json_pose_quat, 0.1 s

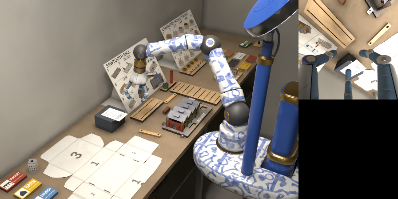R 580 16 142, 11 2 -99, -26 97 -1, 65, tips 0 -40 146, 35 20 146, -35 20 146. Base. Camera -362 1430 1180, 44 -72 -53, -85 -52 -1
{"arm": {"position": [0.580, 0.016, 0.142], "rotation": [0.053, -0.132, 0.990, 0.001], "gripper": 0.065, "thumb": [0.000, -0.040, 0.146], "index": [0.035, 0.020, 0.146], "middle": [-0.035, 0.020, 0.146]}, "base": [0.000, 0.000, 0.000]}

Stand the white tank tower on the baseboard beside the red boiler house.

{"arm": {"position": [0.581, 0.016, 0.142], "middle": [-0.035, 0.021, 0.146]}, "base": [0.002, 0.051, 0.002]}
